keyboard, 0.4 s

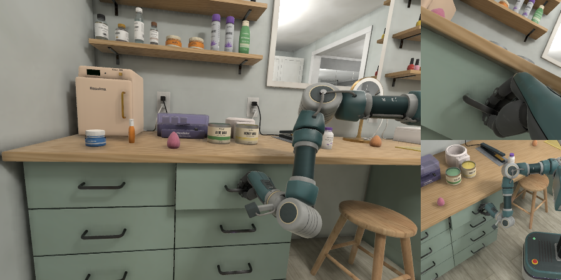R 114 252 581, -36 58 73, -8 -80 60, 0, tips 15 40 123, 21 49 124, 4 48 124, -13 47 122, -28 49 109. Camera 915, 1 16 99, 100 -5 0

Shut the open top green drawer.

> a2 w15 i1 thumb 0 4 -1 index 0 -2 0 middle 0 -1 -1
